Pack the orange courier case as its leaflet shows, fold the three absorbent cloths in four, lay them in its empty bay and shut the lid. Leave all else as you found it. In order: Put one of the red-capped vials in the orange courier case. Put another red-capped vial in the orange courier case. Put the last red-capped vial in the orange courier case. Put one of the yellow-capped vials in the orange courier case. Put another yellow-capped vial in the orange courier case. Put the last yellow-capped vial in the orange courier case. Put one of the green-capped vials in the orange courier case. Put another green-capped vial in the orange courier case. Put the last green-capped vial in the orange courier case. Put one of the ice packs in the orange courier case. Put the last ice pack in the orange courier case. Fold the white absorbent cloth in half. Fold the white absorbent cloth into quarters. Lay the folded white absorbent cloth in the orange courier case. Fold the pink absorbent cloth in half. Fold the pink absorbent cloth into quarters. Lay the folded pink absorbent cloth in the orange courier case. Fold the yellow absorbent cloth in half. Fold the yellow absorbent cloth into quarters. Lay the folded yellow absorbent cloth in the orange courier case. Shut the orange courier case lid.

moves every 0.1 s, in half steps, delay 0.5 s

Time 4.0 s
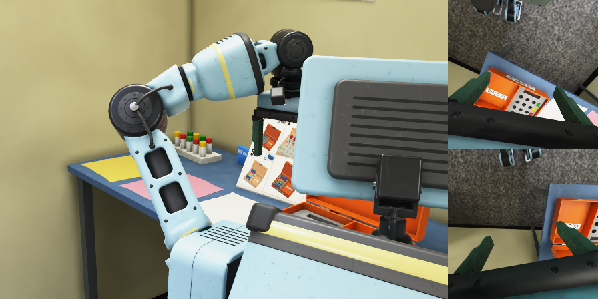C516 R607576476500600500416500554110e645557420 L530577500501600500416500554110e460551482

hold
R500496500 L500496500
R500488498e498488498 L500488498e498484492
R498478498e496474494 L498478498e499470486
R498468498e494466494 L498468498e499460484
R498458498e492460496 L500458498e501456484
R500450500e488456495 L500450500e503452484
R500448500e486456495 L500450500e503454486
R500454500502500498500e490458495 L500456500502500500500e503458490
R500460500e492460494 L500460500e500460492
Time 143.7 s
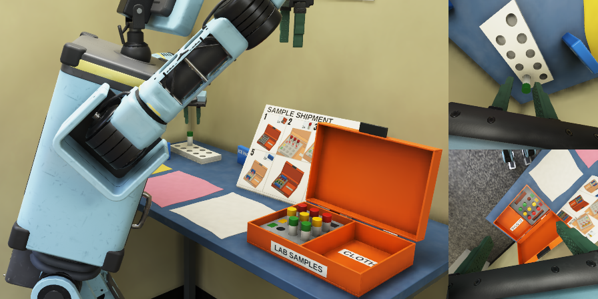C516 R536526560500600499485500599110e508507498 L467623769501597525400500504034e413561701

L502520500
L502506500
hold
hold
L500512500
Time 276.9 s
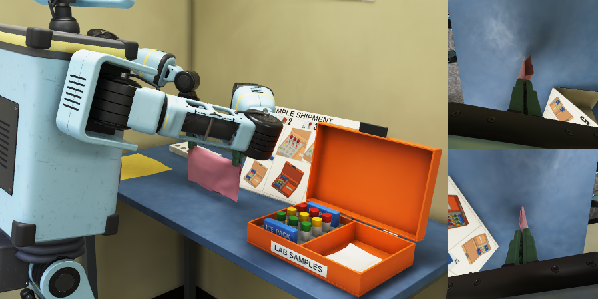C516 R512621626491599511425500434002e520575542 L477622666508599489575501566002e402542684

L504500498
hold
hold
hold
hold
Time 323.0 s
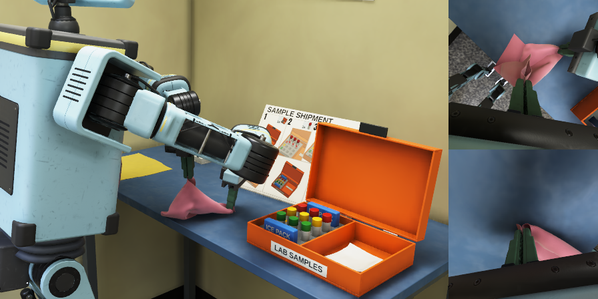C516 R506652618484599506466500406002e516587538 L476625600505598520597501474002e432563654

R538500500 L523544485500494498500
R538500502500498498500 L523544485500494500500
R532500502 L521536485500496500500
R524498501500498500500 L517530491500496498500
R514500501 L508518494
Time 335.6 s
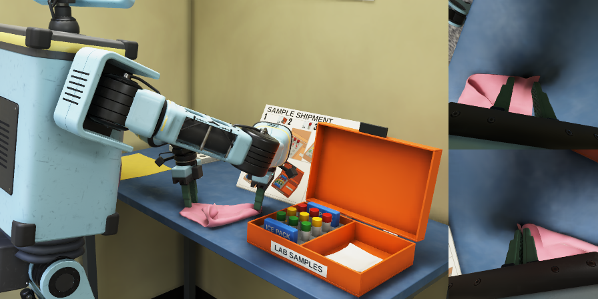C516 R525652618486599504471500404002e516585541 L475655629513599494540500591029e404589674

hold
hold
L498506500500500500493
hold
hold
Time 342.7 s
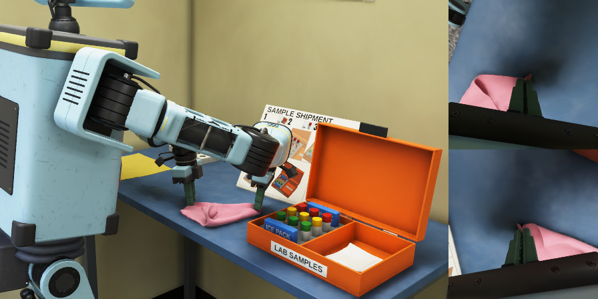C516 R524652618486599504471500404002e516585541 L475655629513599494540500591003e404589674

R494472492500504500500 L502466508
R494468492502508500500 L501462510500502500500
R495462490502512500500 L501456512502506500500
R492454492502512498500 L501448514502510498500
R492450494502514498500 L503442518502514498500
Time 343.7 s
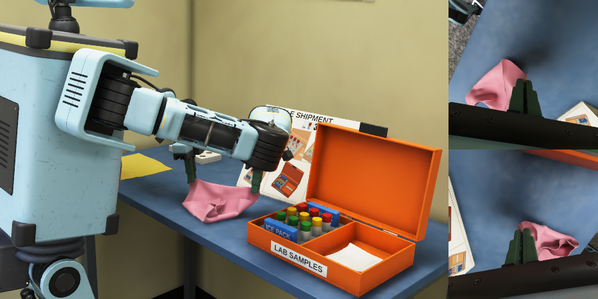C516 R521634614489599508457502410002e521577532 L476634635514599495542498591003e403579679

R498446502502514498500e506472498 L514446527502516498500e502464506
R500448506502516500500 L516448531502518498500
R502448508502518500500 L520450533502516500500
R503450510502518500500 L524454535502516500500
R507446514502518498500 L524454535502516498500
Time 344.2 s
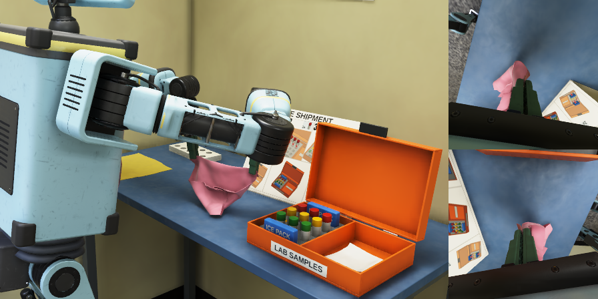C516 R520619612492599511446505416002e523572529 L478618641515599495555496583003e403569683

R507450516502518498500 L524454535502516498500
R505454516502516498500 L524456535502516498500
R505462510502514500500 L518466529502512500500
R504474508502510500500 L513476519502508500500
R502488504 L507488510
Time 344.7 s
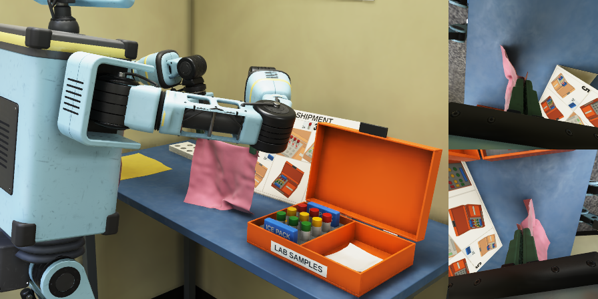C516 R521603615495599514431507428002e524565531 L484603651515599495569493572003e405561683

hold
L500500500
hold
hold
hold
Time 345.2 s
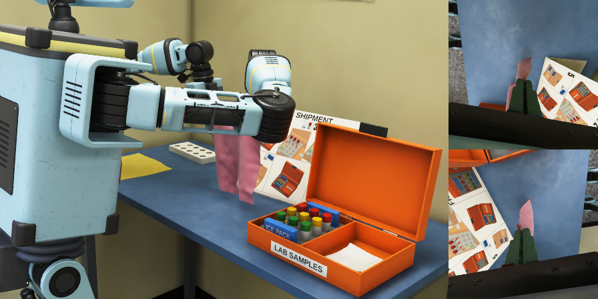C516 R522596618497599516425509435002e524561534 L488596657515599495575492566003e407556682

hold
hold
hold
hold
hold
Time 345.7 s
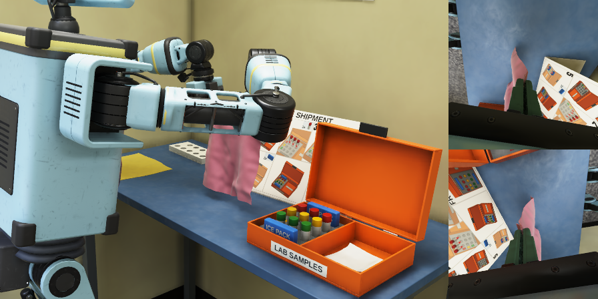C516 R522596618497599516425509434002e524561534 L488596657516599495575491566003e407556682

hold
hold
hold
hold
hold
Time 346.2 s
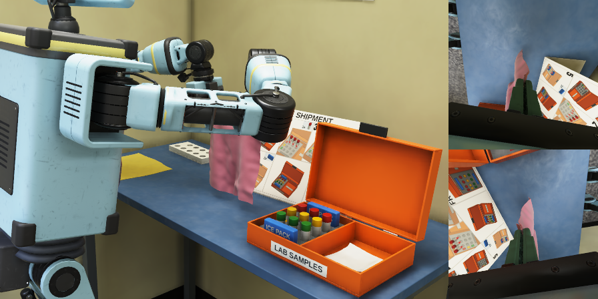C516 R522596618497599516425509434002e524561534 L488596657516599495575491566003e407556682

hold
hold
hold
hold
hold
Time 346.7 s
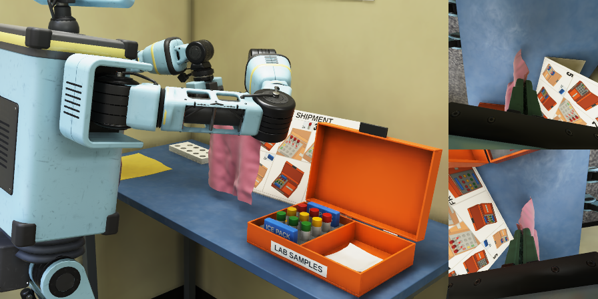C516 R522596618497599516425509434002e524561534 L488596657515599495575491566003e407556682

hold
hold
hold
hold
hold
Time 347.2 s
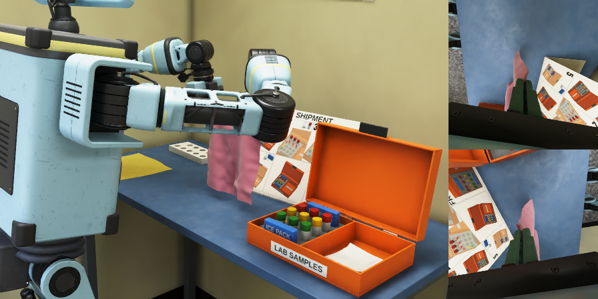C516 R522596618497599516425509434002e524561534 L488596657515599495575491566003e407556682

hold
hold
hold
hold
hold
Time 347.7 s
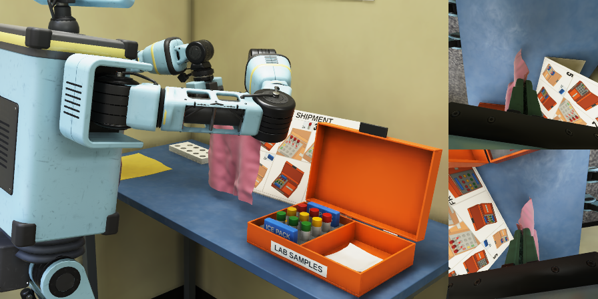C516 R522596618497599516425509434002e524561534 L488596657515599495575491566003e407556682

hold
hold
hold
R506516504 L504514504
R508530506 L506530506
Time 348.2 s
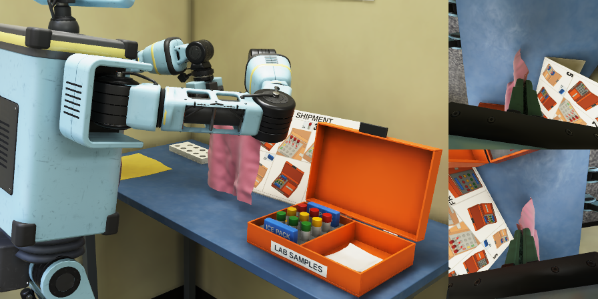C516 R522596618497599516425509434002e524561534 L488596657515599495575491566003e407556682

R500540498502500498500 L500542500502502498500
R491540489504500496500 L490542491504502496500
R479538479504500494500 L477536481504500496500
R472530472504500494500e504512464 L469530474504500494500
R466526470504500496500 L466528472504500494500e473512514
R466526470502500496500 L466526472504500496500
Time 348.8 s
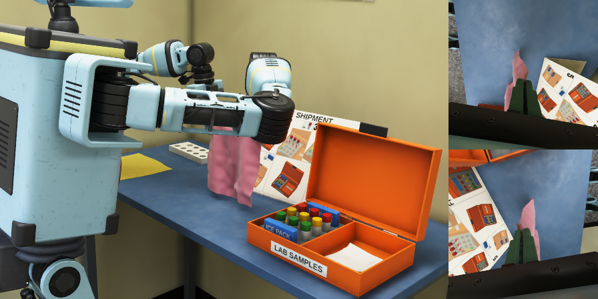C516 R523600618497599516425509434002e524564533 L489600658516599495575491566003e407559682

R468526470502500496500 L466524472504500496500
R468526470502500496500 L466526472504500496500
R466526470504500496500 L468528470504500496500
R466528470504500496500 L468528472504500496500
R468530470504500496500 L468528472504500496500
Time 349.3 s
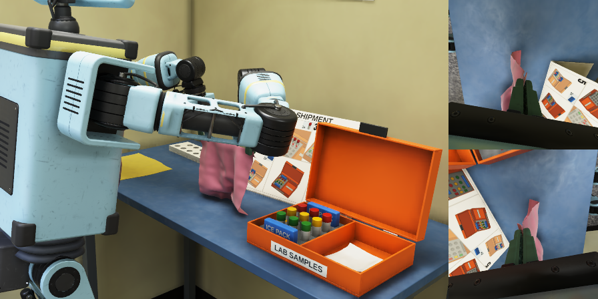C516 R515609612502598520426515435002e525569524 L482609651520598499575485565003e401564685

R470528472504500494500 L468530472504500496500
R469530474 L468532472502500496500
R470532472502500496500 L469530474502500496500
R470532472502500496500 L469532474504500498500
R472532472502500496500 L469534474504500498500
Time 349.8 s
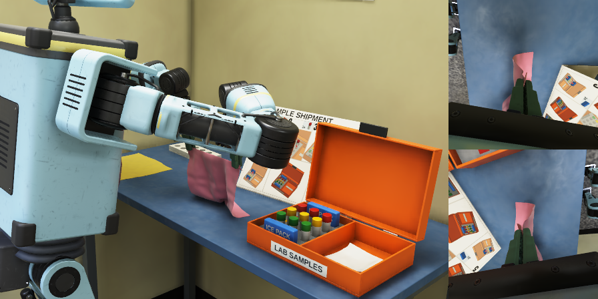C516 R506617604506597524426520436002e524573516 L472616643525597503574479564003e396569687

R472536472502500498500 L470536472502500498500
R471534474502500498500 L471534474502500498500
R475528479 L475530481502500498500e496514498
R481522483 L481522485
R490514491 L488512491
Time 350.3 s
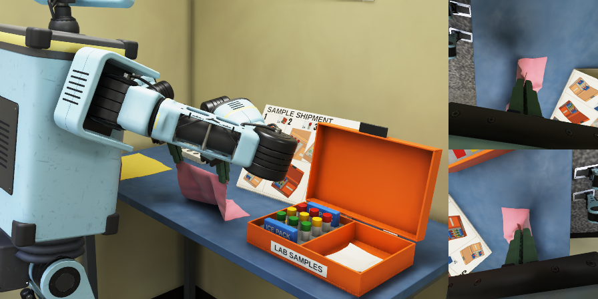C516 R497625596510596527427525436002e522578510 L464625636528596506573475563003e393575686

hold
R500500500
hold
R502500502 L502500502
R510502509498500502500 L510502509498500502500
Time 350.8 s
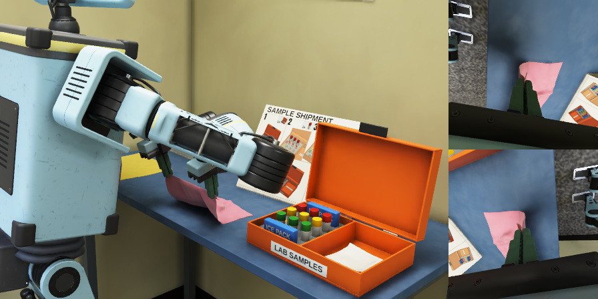C516 R491633590511595528428527436002e520582506 L457633630530595507572473563003e391579686

R519504515496500504500 L519506517496500506500
R527508522494500508500e505490516 L525508523494500508500
R529512524493502510500 L527510526491500510500
R529512524491500510500 L527512524491500510500
R527514524491500510500 L525514523491500510500
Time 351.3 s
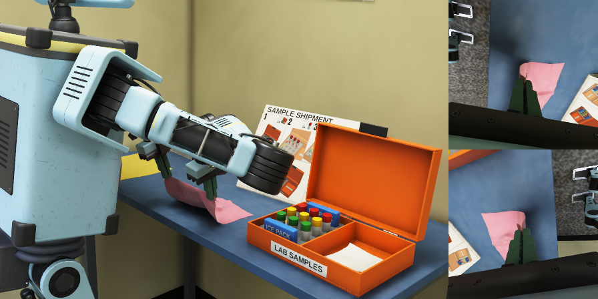C516 R492634591510596527427526436002e520582507 L458633630529595507573474563003e391579686

R527516522491500510500 L525516521491500512500
R525518521491500510500 L525518521489500511500
R525520519491500512500 L523522521489500509500
R525524519489500511500 L523524521491500510500
R523526519489500509500 L523524519491500512500
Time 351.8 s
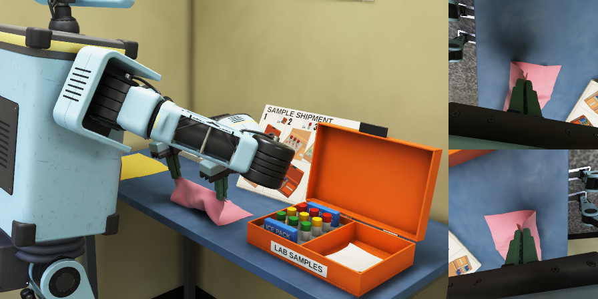C516 R500637598501598520425514435002e521581513 L466637638519598499575486565003e393578685

R523526519491500510500 L521526519491500512500
R519524515492500508500 L517526517491500510500
R515524513494502508500 L513524515494500508500
R513522511496502506500 L511522511496500506500
R512520509496500506500 L510520509496498506500
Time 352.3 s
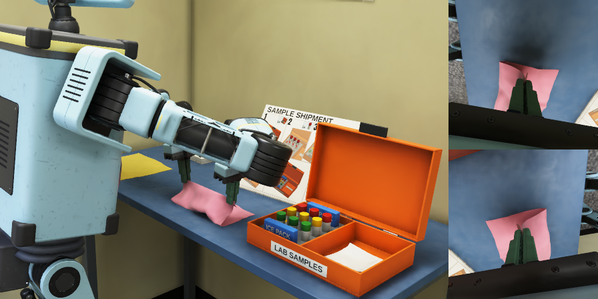C516 R506643603491599511425501434002e521583521 L472643643510599490575499566003e397580682

R510520507496500506500 L510520509496498506500
R508522506496500504500 L508520508496500504500
R508522506496500504500 L508520508496500504500
R508518506496500504500 L506518506498500504500
R506510502 L502512504
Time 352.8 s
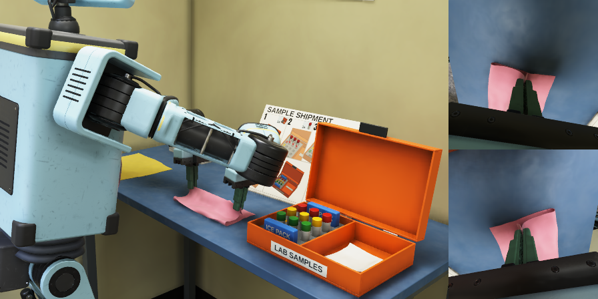C516 R510650607484599505425491435002e519585527 L476650646502599483575510566003e402583679

L500508502500500502500
hold
hold
R500496500 L498496500
R500492500498500500539 L498492500500500500539
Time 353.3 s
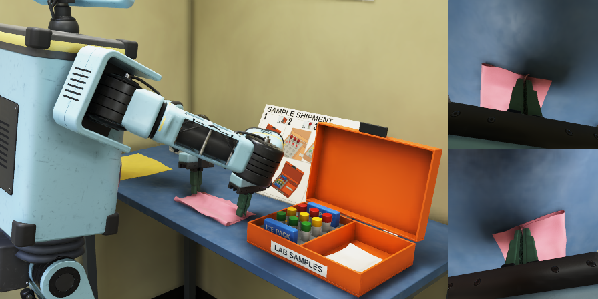C516 R512654609480598502425486435002e518587531 L478654648499598481574513565003e404585676

R502490500 L500492500
R500492502 L502494500
R500494500 L502494500
R500496500 L500494500
hold
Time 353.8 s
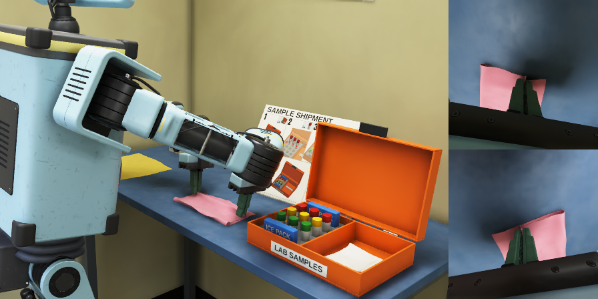C516 R512653608481598501425486435002e518587531 L477653648499598480574514565011e404584676

hold
hold
hold
hold
hold
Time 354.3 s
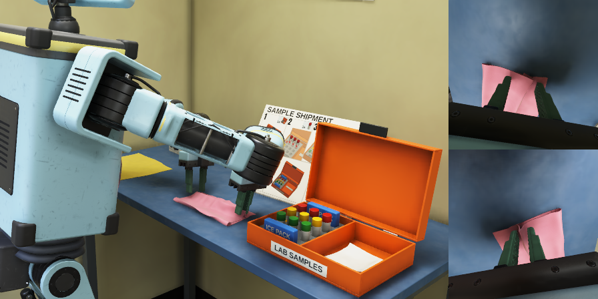C516 R512652608481598501425486435031e518586531 L478652648499598480574514565042e404584676

R500488500 L500488500
R500476500 L500476500e502482508
R500470500 L500470500
R498472500 L500472498
R496476500500502500500 L502476498500504500500
R492480500502506500500 L506480496500508498500
R490486499504514498500e507492484 L508486494500514498500
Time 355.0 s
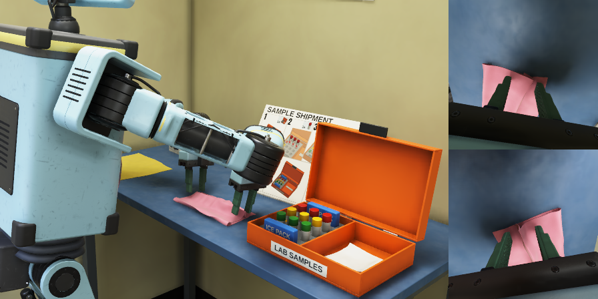C516 R512650609481598501425486435041e519585531 L478650648499598480574514565042e404582677

R486492499506524498500 L508492494500520496500
R482494499508530498500 L510494495500528496500
R480494499510532497500 L512494493500532494500
R478494499510532497500 L515496491500534494500
R478496499508532496500 L515496491500534494500
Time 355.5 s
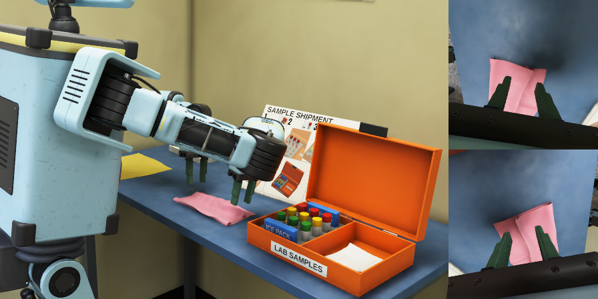C516 R511643609481598503423487438041e520583529 L478643648499598481577513562042e405579678

R478496499508532496500 L515494491500532494500
R478498501510534499500 L517496491500532494500
R478498503510534499500 L517498489500534494500
R476498505508532496500 L517500487500534494500
R476498507508532496500 L519500485500532494500
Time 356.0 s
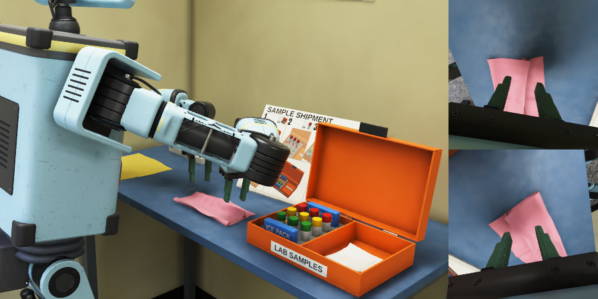C516 R505642608487598516408494462041e520584522 L482642646498598482592509537042e409578676

R475500509510534497500 L521502483500532494500e521492483
R477502509508534496500 L519502485500534496500
R479502509506534498500 L515502487500534498500
R481502509504534498500 L513502489500534498500
R483502509504534498500e491514519 L513502487498534500500
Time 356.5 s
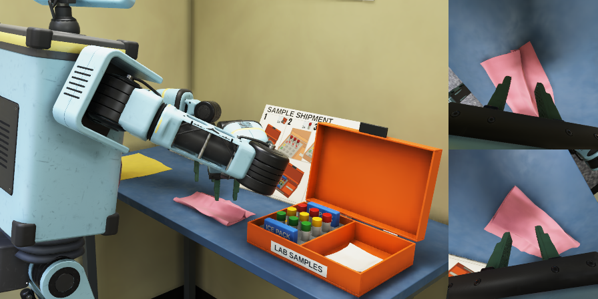C516 R499641609497596527400499492041e519588519 L486641642498598483600503506042e414578672

R481504511504534498500 L515504487500532500500
R481504513504534498500 L515504487500532500500
R479506513504534498500 L515504487500534500500
R481504513504534496500 L515504485500534500500
R481504515504534496500 L515506485500534500500
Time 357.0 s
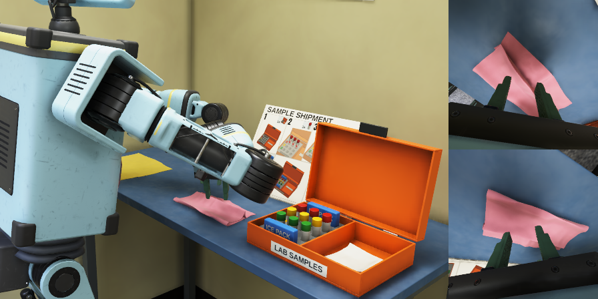C516 R493641611509594532403501525041e516593522 L491642639495598483596500474042e420576666

R479506515504532498500 L515506485500532500500
R481508513504530498500 L515506487500530500500
R485504511504528498500 L513504487500526500500
R487504509502520498500 L511502491500520500500
R492502506502512498500 L506502494500512500500
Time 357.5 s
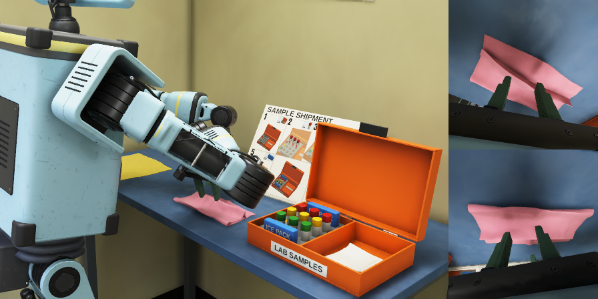C516 R488642615522593531417501556041e510600531 L495643634490598486583500444042e427576658

R496502504500506500500 L504502498500506500500
hold
R500500500 L500500498
hold
hold
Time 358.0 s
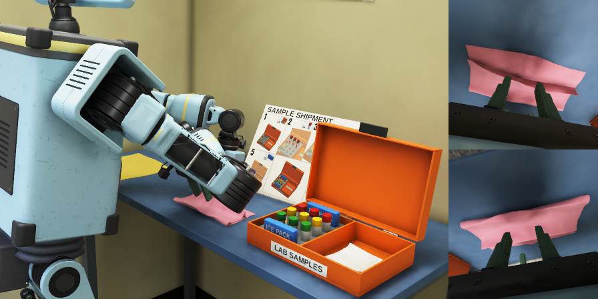C516 R484644618530591527433500574041e505605537 L498644631487598488567500426042e431576651

hold
R504498498500494500489 L498500504500494500496
R508498496498488500500 L494498506500488498500
R512496493498482502500e519480483 L492496508500480498500
R517496491496476504500 L489496511500474500500
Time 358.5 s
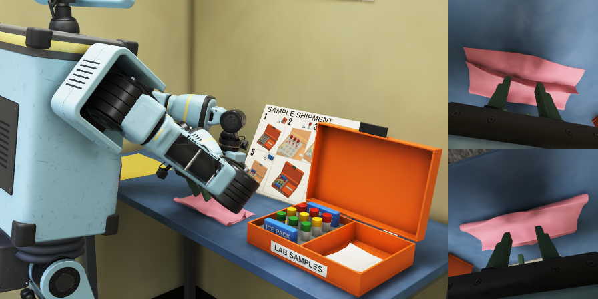C516 R483644618531591526434500575041e505605538 L498644631486598489566500425042e431576650

R521496489496470504500 L487496513502470500500e484496529
R521496487494468504500 L485498513502468500500e480496533
R521494489494468502500 L487496513500466500500
R521496489496466502500 L487496511500466500500
R521498489496466504500 L485498511500466500500
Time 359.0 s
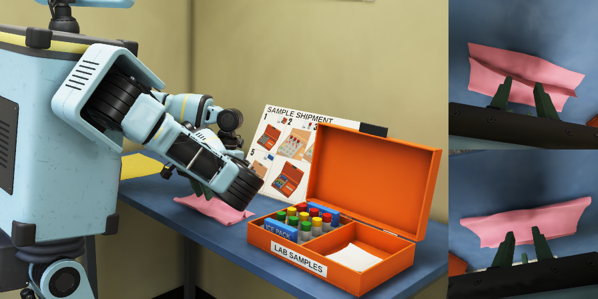C516 R486643617526592528425501566030e508601534 L497643633489599487576500435038e428576655

R521496489494468504500 L487498511500466500500
R521498491494468502500 L487498513502466500500
R519498491494468502500 L487498513502466500500
R517498491494466504500 L487498511500466498500
R518498493494466504500 L487500513500466498500
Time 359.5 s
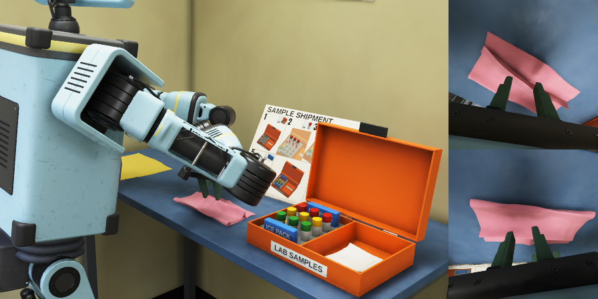C516 R492642614514594530408501539030e514595526 L493643636494599485593500462038e423576663

R523500491494468500500 L483500515500466500500
R525502491494468500500 L481500517500466502500e477496523
R525500491494468498500 L481502517502466502500
R524502493494466498500 L483502515502466500500
R522504495494466498500 L483504513500466500500
